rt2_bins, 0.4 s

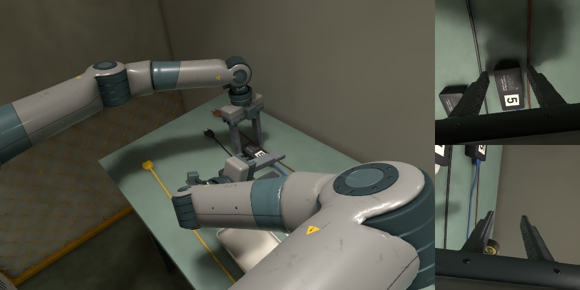R 682 27 142, 95 5 -31, 31 -1 95, 51. L 771 222 31, -1 -12 -99, 100 -4 0, 72. Camera 297 -308 663, 42 63 -65, 77 -63 -11

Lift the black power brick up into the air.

0 128 128 128 128 128 128 154 128 128 125 128 128 128 112
